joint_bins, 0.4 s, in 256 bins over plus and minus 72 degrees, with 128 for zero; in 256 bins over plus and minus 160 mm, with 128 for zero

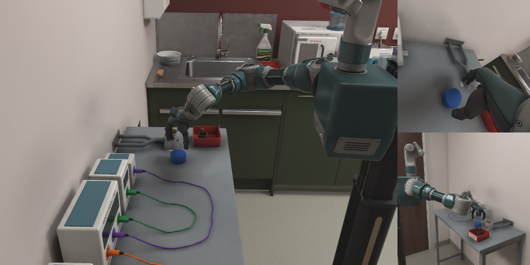R joints 68 46 -77 112 38 -101 100, 545 -175 81, 0 0 -100, 75 -66 0, 74, tips 15 2 125, 24 91 125, 6 90 126, -10 41 66, -22 39 59. Torso joints 715. Base. Camera 353 921 685, 9 -89 -45, -99 -11 2

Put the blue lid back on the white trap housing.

126 128 127 127 126 130 129 185 128 129 128 128 127 128 128 128 128 128 128 128 128 128 128 128 128 128 128
